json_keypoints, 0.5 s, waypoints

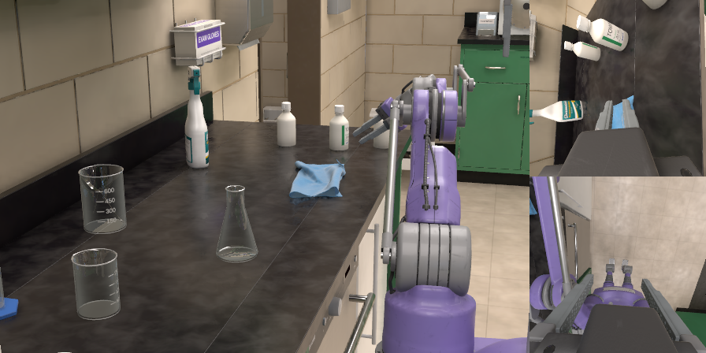R 348 39 369, 0 0 -100, 0 -100 0, 80. L 743 436 86, 34 75 -57, 11 -63 -77, 15. Camera -1242 85 578, 91 28 -29, 29 -96 -2
{"right": {"points": [347.6, 39.3, 489.4, 347.6, 89.3, 369.4, 347.7, -10.7, 369.4]}, "left": {"points": [702.8, 345.7, 154.9, 745.1, 424.5, 72.9, 741.1, 446.7, 99.8]}}

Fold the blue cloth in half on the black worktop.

{"right": {"points": [347.7, 39.7, 489.5, 347.7, 89.7, 369.5, 347.8, -10.3, 369.5]}, "left": {"points": [688.8, 405.4, 152.8, 744.7, 464.8, 63.5, 729.8, 488.4, 74.9]}}
